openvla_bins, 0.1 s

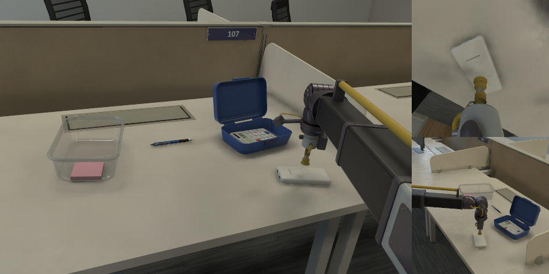R 273 72 1019, -7 89 45, 14 -43 89, 40. Camera 544, 7 -89 -44

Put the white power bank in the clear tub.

128 133 131 128 128 128 0
